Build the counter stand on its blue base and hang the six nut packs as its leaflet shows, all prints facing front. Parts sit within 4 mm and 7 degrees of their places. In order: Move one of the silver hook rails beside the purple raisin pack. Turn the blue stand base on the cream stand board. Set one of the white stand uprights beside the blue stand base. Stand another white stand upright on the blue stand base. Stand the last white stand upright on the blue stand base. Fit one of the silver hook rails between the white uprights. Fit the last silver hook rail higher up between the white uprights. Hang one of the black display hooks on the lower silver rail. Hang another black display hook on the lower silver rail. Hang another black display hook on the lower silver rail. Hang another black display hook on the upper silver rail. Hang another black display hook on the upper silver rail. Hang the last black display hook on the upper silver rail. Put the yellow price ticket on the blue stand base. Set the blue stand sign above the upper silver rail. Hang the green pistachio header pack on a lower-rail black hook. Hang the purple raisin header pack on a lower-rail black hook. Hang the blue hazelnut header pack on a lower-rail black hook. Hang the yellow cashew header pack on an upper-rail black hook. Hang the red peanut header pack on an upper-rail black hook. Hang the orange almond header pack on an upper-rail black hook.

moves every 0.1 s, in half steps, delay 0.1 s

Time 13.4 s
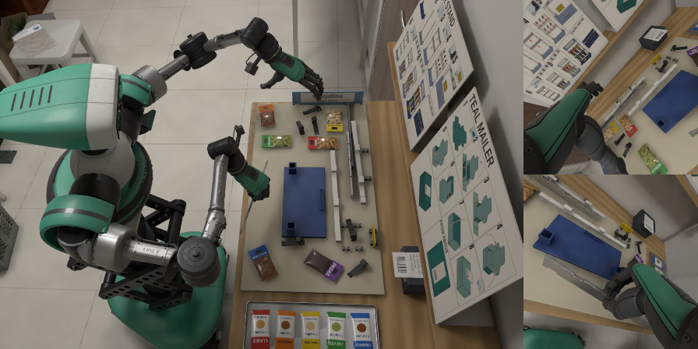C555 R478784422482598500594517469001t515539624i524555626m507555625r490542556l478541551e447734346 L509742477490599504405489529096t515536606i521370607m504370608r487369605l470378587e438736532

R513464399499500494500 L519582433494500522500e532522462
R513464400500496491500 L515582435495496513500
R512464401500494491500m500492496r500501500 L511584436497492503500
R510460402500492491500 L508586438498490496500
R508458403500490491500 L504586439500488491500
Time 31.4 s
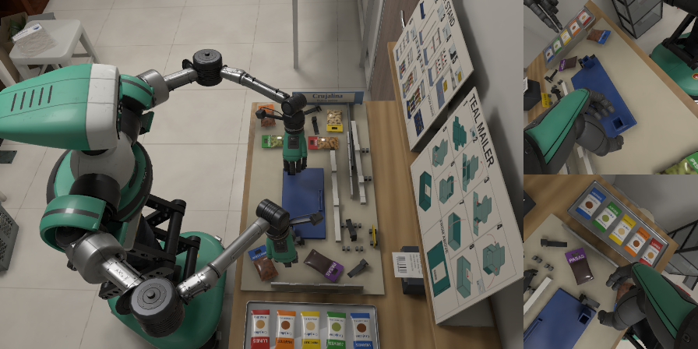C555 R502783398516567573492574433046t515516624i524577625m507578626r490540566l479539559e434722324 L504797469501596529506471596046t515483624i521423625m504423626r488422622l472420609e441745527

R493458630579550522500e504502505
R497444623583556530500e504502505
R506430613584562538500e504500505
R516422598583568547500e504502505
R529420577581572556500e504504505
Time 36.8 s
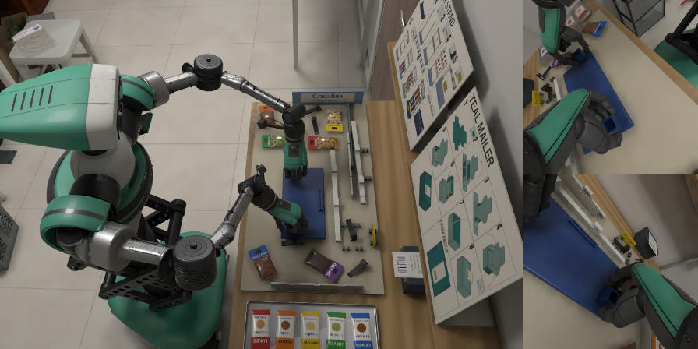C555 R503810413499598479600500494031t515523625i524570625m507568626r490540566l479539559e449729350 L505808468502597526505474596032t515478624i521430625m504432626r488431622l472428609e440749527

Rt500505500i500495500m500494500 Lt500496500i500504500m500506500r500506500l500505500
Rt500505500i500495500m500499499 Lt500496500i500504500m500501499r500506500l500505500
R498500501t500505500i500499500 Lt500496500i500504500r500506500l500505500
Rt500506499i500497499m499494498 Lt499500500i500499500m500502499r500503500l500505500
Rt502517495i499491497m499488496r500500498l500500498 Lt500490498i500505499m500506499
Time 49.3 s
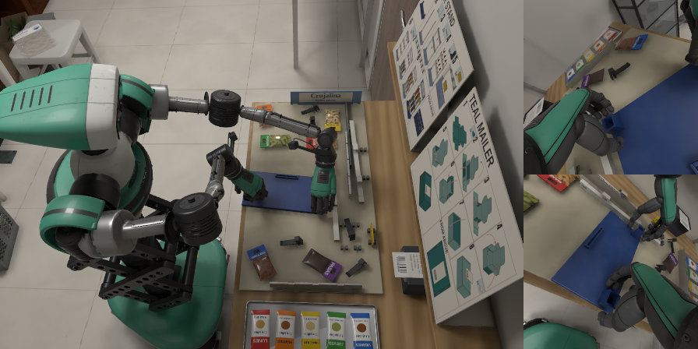C555 R470810447479598505596521483049t515515624i523578626m506578625r490540566l479539560e451719372 L525808435500600500517500599048t515485624i521422625m504422626r488421622l472419610e456752488

Rt500505500i500494500m500495500 Li500505500m500506500r500505500
Rt500505500i500494500m500495500 Lt500496500i500505500m500506500r500505500l500504500
Rt500505500i500494500m500495500 Lt500496500i500505500m500506500r500505500
Rt500504500i500494500m500495500 Lt500496500i500505500m500506500r500505500l500504500
Rt500505500i500494500m500495500 Lt500496500i500505500m500506500r500505500l500504500
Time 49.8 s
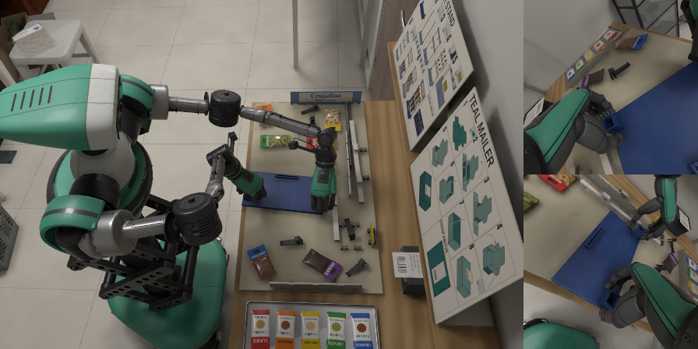C555 R470810447479598505596521483030t515523625i523567626m506569625r490540566l479539560e451719372 L525808435500600500517500599031t515477625i521431625m504433626r488431622l472426610e456752488

Rt500505500i500493500m500495500 Lt500495500i500505500m500503500r500505500l500504500
Rt500505500i500499499m500495500 Lt500495500i500505500m500500499r500505500l500504500
Rt500501500i500496499m500499500 Lt500495500i500503500m500500499r500505500l500505500
Rt501513496i499491497m500494497r500500498l500500499 Lt500499500i500501500m500502500r500506500l500506500
Rt502525492i498484496m499489495r500500497l500500497 Lt501488497i500507498m500506499l500508500
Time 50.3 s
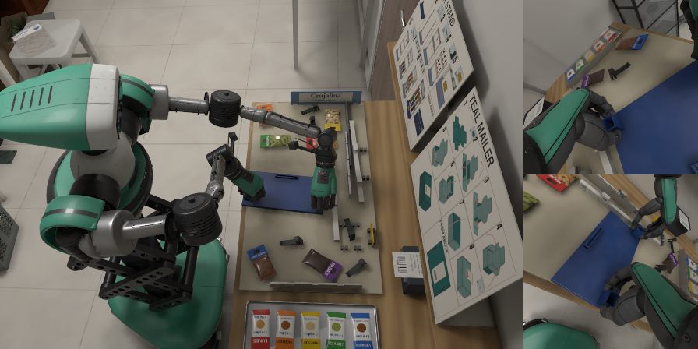C555 R470810446479598505596521483023t515527625i524565626m506565626r490540566l479539559e451719372 L525808435500600500517500599024t515473625i521434626m504434626r488439622l472433610e456752488

Rt504533487i497481493m499485493l501500497 Lt502477492i500514496m500509497
Rt503531487i497481493r500500497 Lt503469487i499518493m501511495
Rt504532487i497480493m499485494r500500497l501501497
Lt503470488i499519494m501512496r500501500l500502500
Rr500500497l500500498 Li500519493
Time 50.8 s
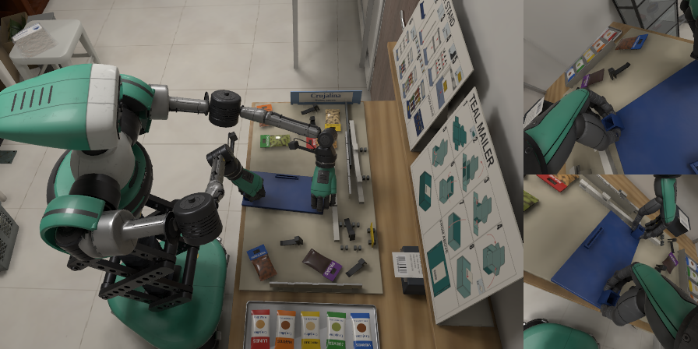C555 R470810446480598505596521483021t515528624i524564626m506564625r490540562l479539555e451719372 L525808435500600500517500599020t515470624i520435625m504435626r488441622l472439610e456752488

Rr500500497l500500498
hold
R497496499r500501497l500501498 L498496501
R497492499 L498492501
R498488501 L500488500
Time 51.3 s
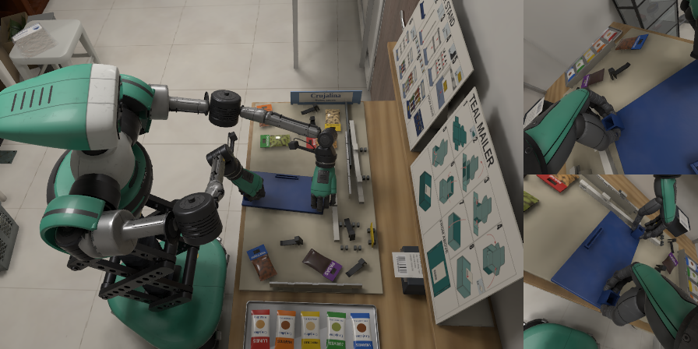C555 R470810446480598505596521483021t515528624i524564626m505564625r490541558l479540552e451718372 L525808435500600500517500599020t515470624i521435625m504435626r488442622l472441610e456752488

R498484501 L500482500
R497482499500498500500t503532487m500485493r499501499l500501499 L499480503500498500500
R496482495500494500500 L498482505499494498500
R495486489501490502500 L497486512499490498500
R493488483501484502500t502531487i496479492r500502499 L495486519500484500500
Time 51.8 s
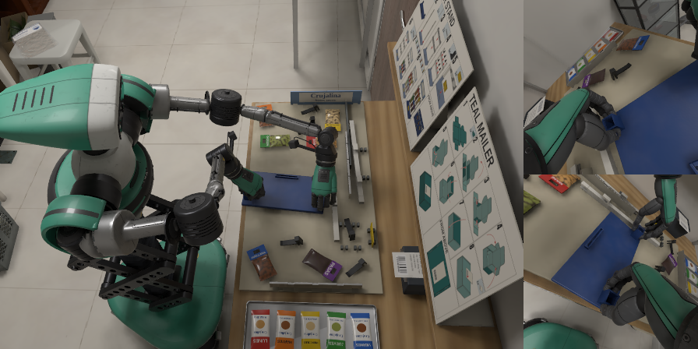C555 R470808446479598504597521487021t517529624i525565626m506565625r490542556l478541551e451718371 L525807436500600500513500599020t515469624i521434626m504434627r488442622l472441610e455753492

R490488478500478500500 L497488528502478499500t504472488i499521493m500515494
R491488474500472500500e498506451 L494490537502472499500e484502564
R491490469500470500500e497512443 L491490543502468499500t504473488i499522493m500516494
R494490470498470501500 L489492546502468499500
R498490470498470501500 L491490543500470500500
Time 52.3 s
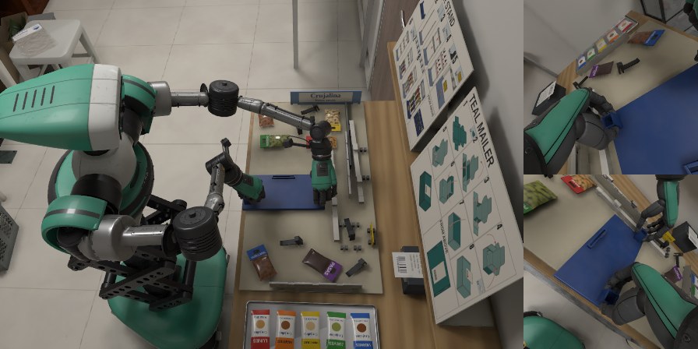C555 R469808440479598500597521509021t518529624i523566627m506565625r490543556l478541551e450719360 L525807442500600500491500600020t514465623i521431627m503429628r488442622l472441610e451754506

R502488471500470500500 L491490545501470502500
R508490468500470500500 L493492544503468501500
R513490470498470501500 L493490540502468499500
R516490471498470501500 L492492541502468499500
R519488472498470501500 L492490541502468499500
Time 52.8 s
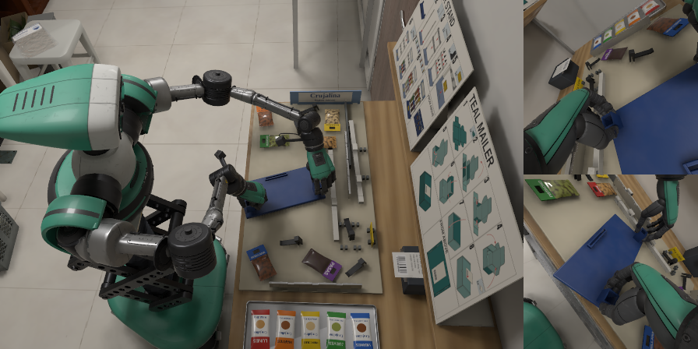C555 R472808434480598493591521536021t518529624i523566627m506565625r490543556l478541551e448719351 L525807451500600499464500593020t514464623i521430627m503428628r488442622l472441610e445755518

R520488472500470500500 L489490540502470499500
R523488473499472498500e489488474 L486490539500470500500
R524488474499472498500 L485490537500468500500
R526488475498470501500 L483488536502468499500
R527488477498470501500 L480488535502470499500
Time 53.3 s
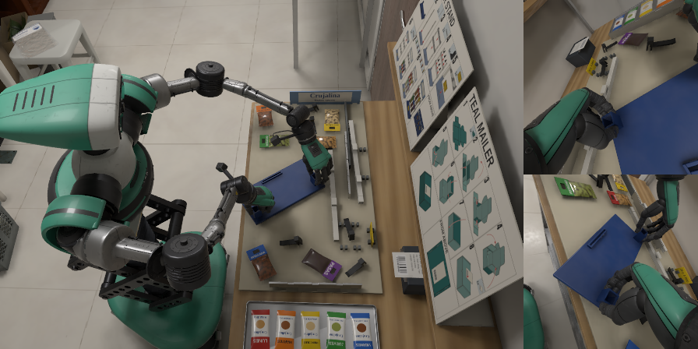C555 R478809428483598489577521560021t518529624i523566627m506565625r490543556l478541551e446719345 L523807460500600499439501579020t514464623i521430627m503428628r488442622l472441610e438754527

R529488476499470498500 L479490533501470502500
R530488478499470498500 L479488531501468502500e475482533
R531488480497470499500 L475488528500468500500
R531488482499470498500 L473488529500470500500
R532488484499472498500 L473488527500470500500
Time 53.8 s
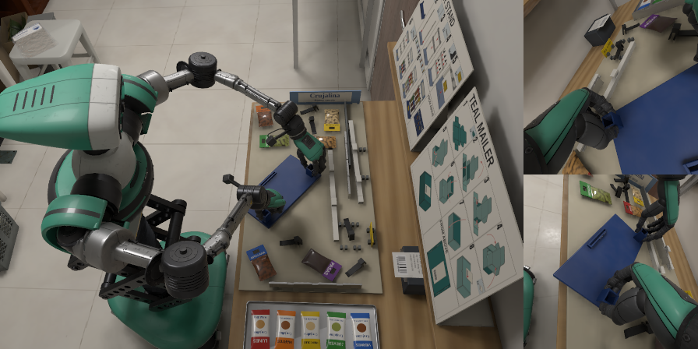C555 R486809425488598484554520581021t518529624i523566627m506565625r490543556l478541551e446722342 L519807469500600499418500557020t514464623i521430627m503428628r488442622l472441610e432751535

R533486486499472498500 L471488524502468499500
R534486487497470499500 L470488522502468499500
R535486489499470498500 L469488520500470500500
R535486491499470498500e506516515 L467488519500470500500
R536486493499470498500e509516520 L464488518501470502500
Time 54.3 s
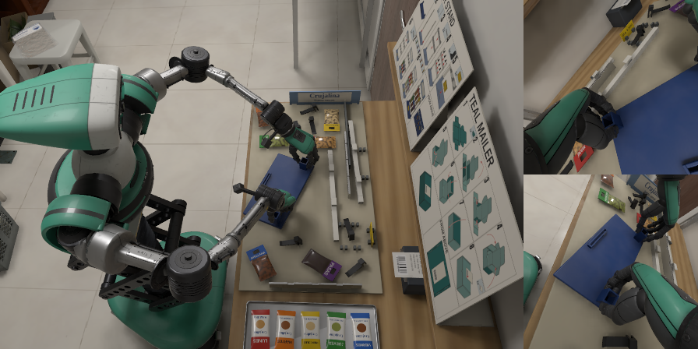C555 R494809423492598481530520593021t518529624i523566627m506565625r490543556l478541551e447729344 L513807475500600499405500531020t514464623i521430627m503428628r488442622l472441610e426750540

R535486496499470498500e508516523 L465486515500470500500
R536488497499472498500 L466488513500470500500
R534486498499476498500 L468486507500474500500
R527486497499480498500 L471488504500480500500
R523486497498486496500 L478486501500486500500
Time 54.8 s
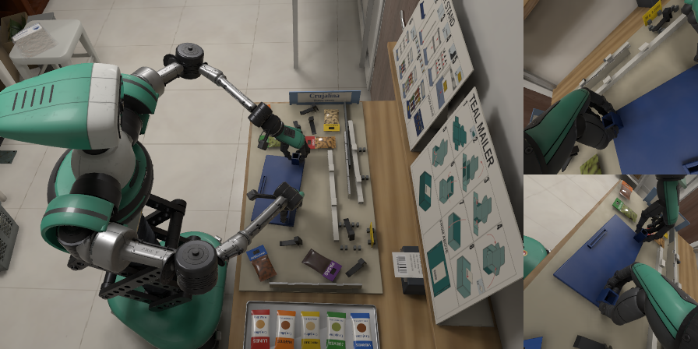C555 R501809424496598480506520598021t518529624i523566627m506565625r490543556l478541551e449735351 L507807480500600499400500507020t514464623i521430627m503428628r488442622l472441610e422749543

R517486495500492496500 L483486496500490500500
hold
hold
hold
L493486494
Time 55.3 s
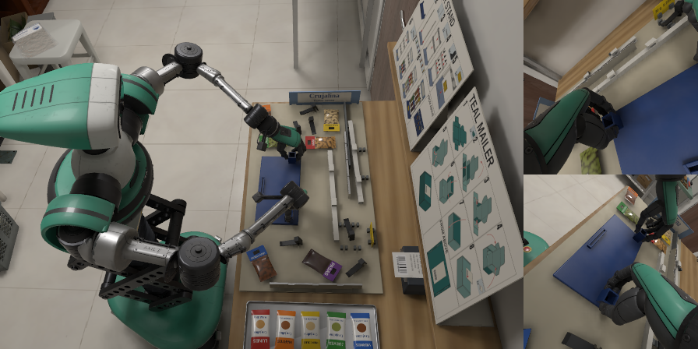C555 R503809424498598481502519598021t517529624i523566626m506565625r490543556l478541551e449736352 L505807480499600500400499502020t514465623i521430627m503429628r488442622l472441610e421749543

R503488497t501516495i499489497m500492497 L496488495t502487495i500512497m501509497
R499492498497500499500t501500500i501500500m500499500 L498492496t499500500i500499500m500499500
R496494500t501499500i500501500m500501500 L500494500t499500500r500499500l500499500
R494496501500500500500t501499500i499502500m500501500 L503496501t500500499i500498500m500498500r500498500l500498500
R494500502t500499499m500501499 L505498502t500500499i500498500m500497500r500497500l500497500
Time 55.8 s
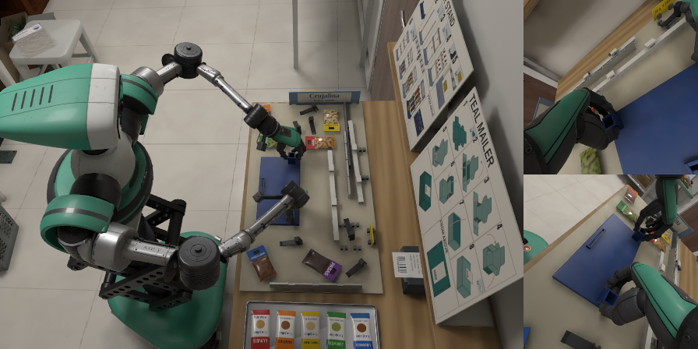C555 R503808424499598480502520598025t517527625i524568627m506567626r490543556l478541551e449736353 L505807480500600499400500502024t514468623i521429627m503428628r488442622l472440610e421749543

R498500501t500498500i500502500m500502500 L507498501t500501500i500497500m500497500r500496500l500496500
R500488500t499492500i500507499m500508500r500498504l500500502 L506486499t500510501i500494499m500494499r500491500l500489500
R500468500t498489500i500509499m500510500r500499503l500499503 L504468498t501515501i500494499m500495498r500486500l500487500
R500452500t498492500i500507499m500507500r500498507l501498506 L500452500t501516500i500497499m501498498r500487500l500489500
R500442500t499497500r500500504l500499504e500468496 L500442500t501507500i500500499m501501498l501492499
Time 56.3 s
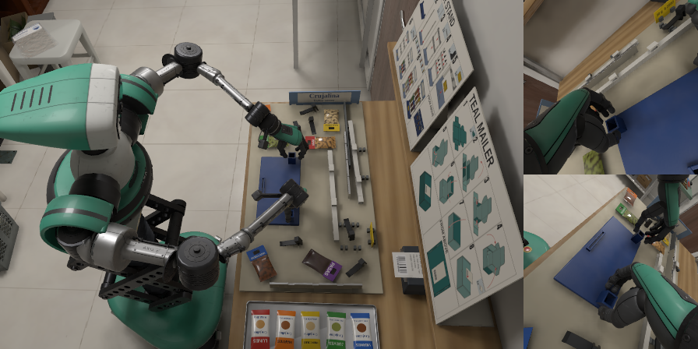C555 R502803425498598480502520598044t516517624i523576626m506576625r490542560l478540554e449733352 L507801480500600499400500502046t515482624i521422626m504421626r488427622l472426610e422748543

R499442498i501500500r500500504l500500503 L500442500t500501500r500496500
R499444498r500500502l500500502 L500444500t500498501i500501500l500497500
R500456500r500500502 L500458500t500498500e503482501
Rl501500502 L499478498
Rr500499501
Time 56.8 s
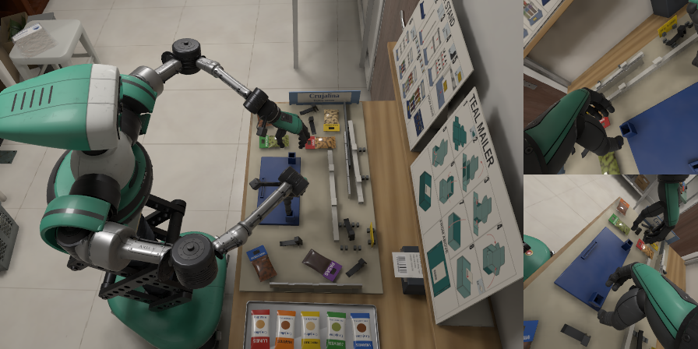C555 R502791425498598480502520598045t516517624i524576626m506576626r490542564l478540558e449727351 L507789480500600499400500502045t515483624i521423626m504423625r488423622l472421609e422744543

R500500500r500499501l501500501
Rt499500500r500499501l500499501
hold
hold
R498498501 L498496501
hold
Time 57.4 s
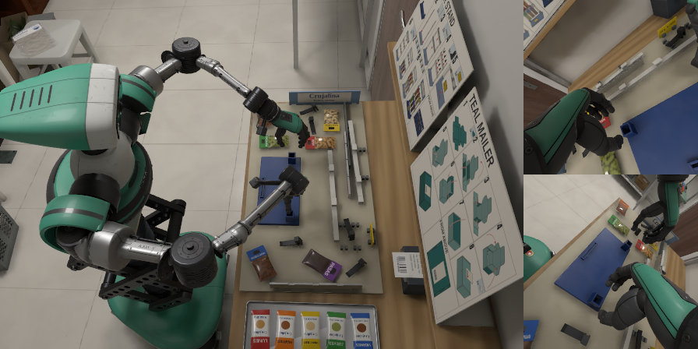C555 R502791425498598480502520598045t515517624i524576626m506576626r490540566l478539560e449727351 L507789480500600499400500502044t515483624i521424626m504423625r488423622l472421609e422744543

R500498500
L500500500
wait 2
Lt500503501i499496501m500505498r500501500
Lt500512502i498486502m500517488r500514494l501507499
Lt500522501i496477500m501529471r501533475l504524491
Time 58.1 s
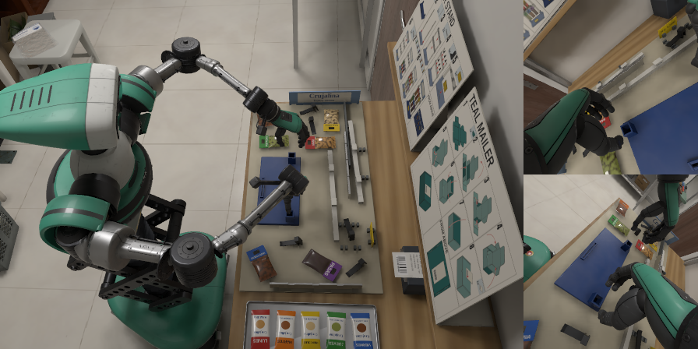C555 R502791425498598480502520598045t515517624i524576626m506576626r490540566l478539560e449727351 L507789480500600499400500502048t515487625i520418627m504430621r488427621l472423609e422744543

Lt500523498i495478497m501525461r502534456l507538472
L500498500t500518497i496486496m502515463r501520454l505531456
Li498494498r500504472l502514462
Lm501501491r501500488l500502482
Lr500499497l501500496
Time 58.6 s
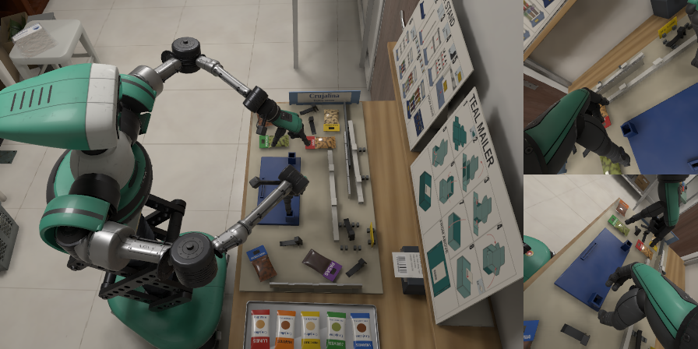C555 R502791425498598480502520598045t515517624i524576626m506576626r490540566l478539560e449727351 L507789480500600499400500502071t515512623i515396624m506456575r489460568l478461563e422744543

R499498498 L502500499500498500500t500498501i500504501r501500498l501500497
R498496494500510500500 L510500502497490497500t500492501i500510501
R497494488502522499500 L520500506493480494500t500489501i500511501
R495492485504530498500 L528500510492472491500t500486501i500512500
R495490483506534498500 L532502508491468489500i500512500
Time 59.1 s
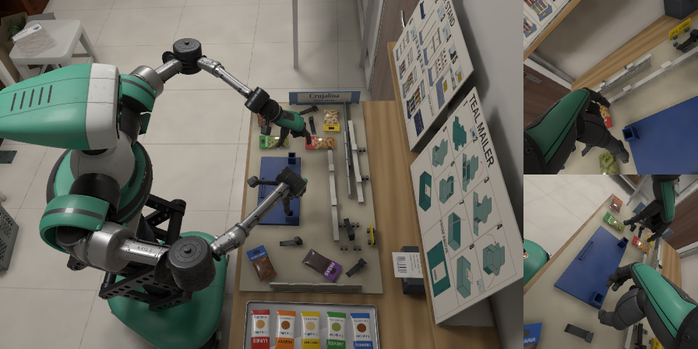C555 R501789422496598483519518597045t515517624i524576626m506576626r490540566l478539560e447725346 L512789481505600494401504486050t515498627i515410625m507456575r490460566l479461560e424745542

R496490480505534496500e481474460 L534502507489468490500t500495499i500512500
R495492478505534496500 L534502509489468490500t500497498i500512500
R495492478505536496500 L533502510491466489500t500492499i500505500
R497492477505536496500 L533502510491466489500t500490500i500505500
R496494476502534495500 L534502509491468489500t500489500i500504500
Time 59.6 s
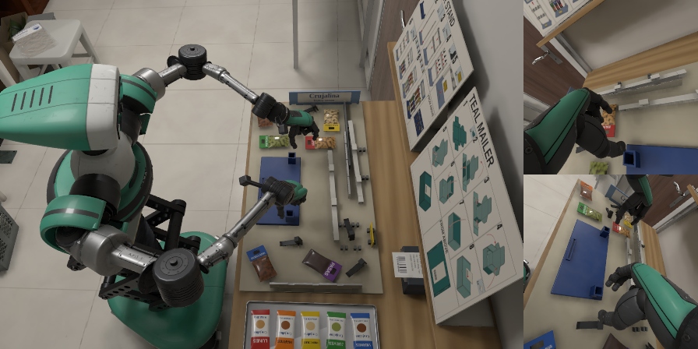C555 R500787417495599489548512587045t515517624i524576626m506576626r490540566l478539560e442719337 L521790483516598488410510458035t515489624i515422625m507456575r490460566l479461560e428749539

R495496474502536495500e479470476 L534502509491468489500t500498500i500505499m500500499l500500499e519508483
R497496473503536492500e478468479 L533502510489466490500t501488498i501515497m500500497r500500498l500500498e520506480
R496496471503534492500 L534502507489466490500t500498500i499500500m499500500r499500500l500499500
R495496469500534491500 L534502507491466489500i500499501m500500501
R496500467500536489500 L534504507491466489500t499501501i499493502r500500501l500500501
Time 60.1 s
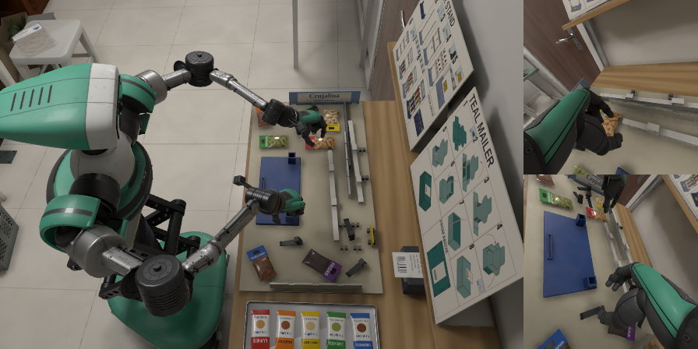C555 R499787409500600492576506565045t515517624i524576626m506576626r490540566l478539560e436712330 L532791486531594486431512428025t515482624i515428625m506456574r490460566l479461560e434752532

R497500462502536488500 L533504510491468489500
R493500459502534488500 L532504508491468489500t500499500i500498500
R491498458503532488500e475494474 L534502507490466487500
R489498455505532487500 L534502507488466488500
R486496452507534486500 L534502507489468490500
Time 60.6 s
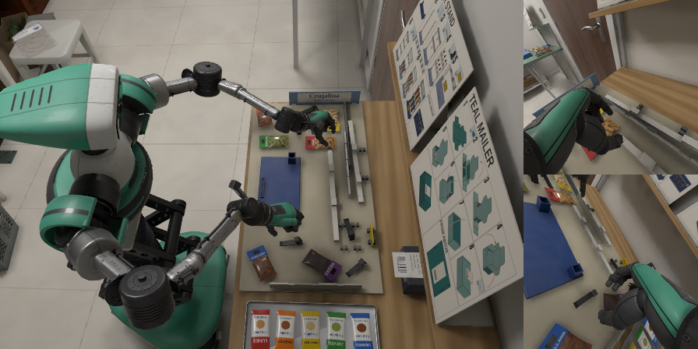C555 R497786397509599494592494537045t515517624i524576626m506576626r490540566l478539560e430711323 L542792488545588488458509410025t515481624i515426625m507456574r490460566l478461560e440756524

R483498451507534486500 L534502507491468489500
R480498450507532486500 L535502506491466489500e527500458
R478496449507532486500 L535504506491466489500
R477494447509532485500 L537510506491468489500
R478494449510530487500e460518469 L537520506489468490500
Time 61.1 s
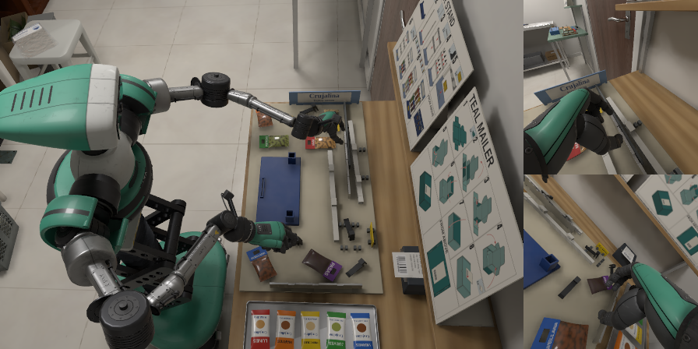C555 R492785383522598498597479507045t515517624i524576626m506576626r490540566l478539560e419717312 L552794490556583496489502401025t515481624i515426625m507456574r490460566l478461560e447757511

R481496456509524490500 L533530505492476492500
R486498467505518491500 L528536503496484495500
R492500482502510495500 L514526503498492496500
hold
R498498501
